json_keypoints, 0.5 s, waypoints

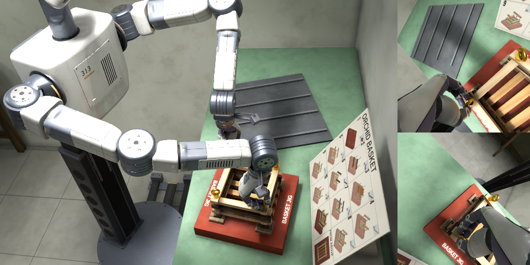R 669 -27 176, 41 23 -88, -83 -31 -47, 5, tips 15 37 123, 23 57 124, 6 58 124, -10 40 59, -21 40 53. L 485 106 176, -4 -47 -88, 8 -88 47, 7, tips 15 -36 123, 24 -61 125, 6 -56 123, -9 -41 58, -21 -40 52. Base. Camera 968 -679 1198, -43 57 -70, 86 49 -12
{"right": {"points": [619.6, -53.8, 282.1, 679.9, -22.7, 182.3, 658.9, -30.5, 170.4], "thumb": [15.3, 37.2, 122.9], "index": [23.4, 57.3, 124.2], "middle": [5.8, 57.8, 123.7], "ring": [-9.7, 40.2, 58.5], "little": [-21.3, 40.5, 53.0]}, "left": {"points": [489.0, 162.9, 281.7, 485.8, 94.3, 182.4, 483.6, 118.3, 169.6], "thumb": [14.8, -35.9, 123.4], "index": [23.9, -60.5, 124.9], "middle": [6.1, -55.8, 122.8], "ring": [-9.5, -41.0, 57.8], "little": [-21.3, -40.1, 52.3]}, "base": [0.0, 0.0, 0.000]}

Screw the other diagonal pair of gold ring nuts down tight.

{"right": {"points": [616.2, 8.6, 281.6, 672.1, -29.8, 181.8, 655.0, -14.4, 169.6], "thumb": [14.3, 37.2, 122.9], "index": [23.1, 57.0, 125.3], "middle": [5.8, 58.5, 124.4], "ring": [-9.9, 41.3, 59.3], "little": [-21.6, 40.2, 54.0]}, "left": {"points": [542.9, 133.6, 280.7, 483.6, 105.9, 179.7, 498.4, 115.5, 170.3], "thumb": [16.0, -38.8, 122.6], "index": [22.7, -58.6, 124.0], "middle": [6.1, -58.0, 124.2], "ring": [-10.5, -42.1, 55.8], "little": [-21.3, -41.1, 51.3]}, "base": [0.0, 0.1, 0.000]}
